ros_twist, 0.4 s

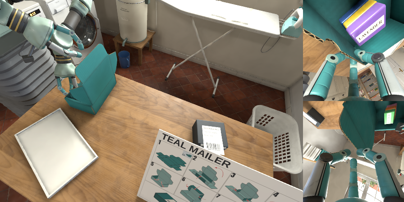R 566 -13 1116, 57 42 -71, -63 77 -5, 17, tips 0 -16 147, 15 8 147, -15 9 147. L 460 -58 872, 20 -48 -85, 97 0 23, 0, tips 0 10 146, 4 -4 145, -5 -3 146. Base. Camera 962 -356 1466, -17 56 -81, 93 35 5

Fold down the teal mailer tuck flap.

right_twist: {linear: {x: 0.073, y: 0.018, z: -0.030}, angular: {x: 0.07, y: 0.12, z: -0.11}}
right_gripper: {position: 0.000}
right_thumb: {thumb_x: 0.000, thumb_y: 0.017, thumb_z: -0.008}
right_index: {index_x: -0.021, index_y: -0.014, index_z: -0.013}
right_middle: {middle_x: 0.021, middle_y: -0.012, middle_z: -0.013}
left_twist: {linear: {x: 0.000, y: 0.000, z: 0.000}, angular: {x: 0.00, y: 0.00, z: 0.00}}
left_gripper: {position: 0.031}
left_thumb: {thumb_x: 0.000, thumb_y: 0.000, thumb_z: 0.000}
left_index: {index_x: 0.000, index_y: 0.000, index_z: 0.000}
left_middle: {middle_x: 0.000, middle_y: 0.000, middle_z: 0.000}
cmd_vel: {linear: {x: 0.000, y: 0.000}, angular: {z: 0.000}}
